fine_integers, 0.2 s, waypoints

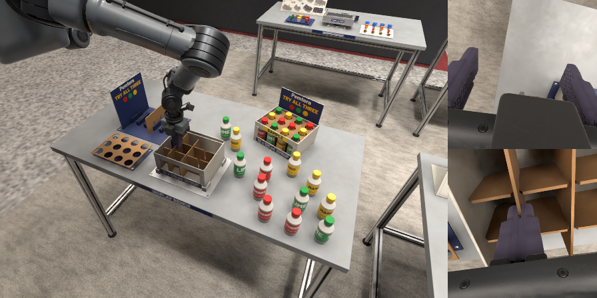R 279 -283 108, -2 0 -100, 28 -96 0, 2. L 576 392 285, 7 0 -100, 32 -95 2, 94. Base. Camera -197 -935 826, 55 48 -68, 66 -75 1
27921,-28319,10848,31083,4409,-298,185,57616,39223,28467,30911,5134,1028,9400,0,0,0

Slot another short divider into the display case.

27936,-28307,9948,31082,4297,-35,38,57558,39208,28429,30905,5133,1027,9400,0,18,-2
